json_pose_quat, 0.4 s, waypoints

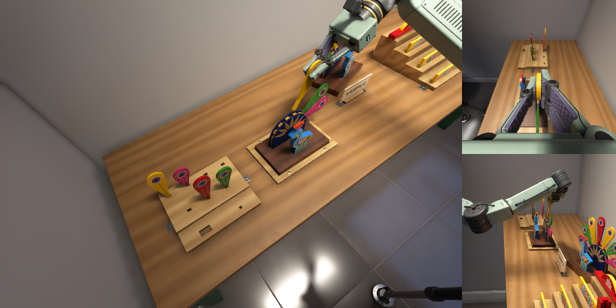R 740 -157 245, 21 83 -52, 97 -24 0, 5. Base. Camera 541 300 602, 44 -35 -83, -72 -68 -9
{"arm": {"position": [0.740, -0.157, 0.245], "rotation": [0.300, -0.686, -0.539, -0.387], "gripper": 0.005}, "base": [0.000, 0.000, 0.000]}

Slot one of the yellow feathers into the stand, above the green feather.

{"arm": {"position": [0.731, -0.179, 0.235], "rotation": [0.300, -0.687, -0.540, -0.384], "gripper": 0.000}}
